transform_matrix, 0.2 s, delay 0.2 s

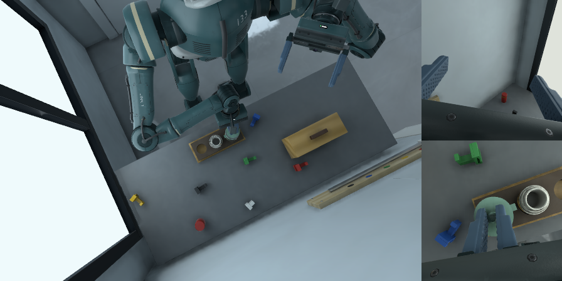R 373 -31 130, 43 0 -90, 0 -100 0, 12. L 359 123 577, 76 -64 -7, -64 -74 -20, 110. Base. Camera 504 -159 1213, -11 3 -99, 33 94 -1
right matrix: 0.905 -0.001 0.426 0.373 -0.002 -1.000 0.001 -0.031 0.426 -0.002 -0.905 0.130; gripper: 0.012
left matrix: -0.080 -0.640 0.764 0.359 -0.201 -0.741 -0.641 0.123 0.976 -0.205 -0.070 0.577; gripper: 0.110
base: 0.000 0.000 0.000

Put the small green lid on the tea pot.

right matrix: 0.904 -0.001 0.428 0.374 -0.002 -1.000 0.002 -0.030 0.428 -0.002 -0.904 0.100; gripper: 0.000
left matrix: -0.079 -0.640 0.764 0.359 -0.201 -0.741 -0.641 0.123 0.976 -0.205 -0.070 0.577
